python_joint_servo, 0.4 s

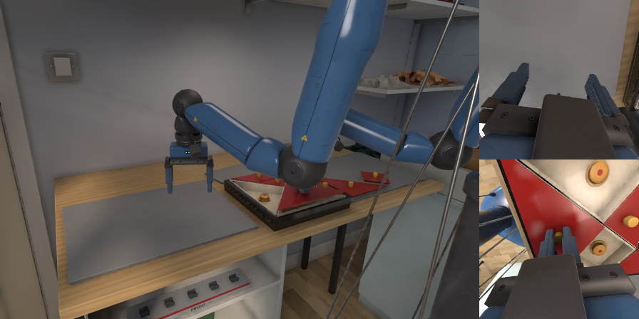R joints -52 9 99 7 -103 -49, 322 141 71, -3 16 -99, 97 23 1, 15. L joints 41 4 109 0 -113 -50, 358 462 86, 0 0 -100, -15 -99 0, 94. Torso joints 734. Base. Camera -404 554 438, 90 -27 -33, -28 -96 3
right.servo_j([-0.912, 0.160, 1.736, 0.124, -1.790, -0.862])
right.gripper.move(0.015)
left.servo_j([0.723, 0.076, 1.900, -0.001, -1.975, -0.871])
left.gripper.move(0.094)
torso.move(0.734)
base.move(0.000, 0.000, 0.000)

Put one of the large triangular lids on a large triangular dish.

right.servo_j([-0.910, 0.151, 1.722, 0.130, -1.762, -0.865])
right.gripper.move(0.007)
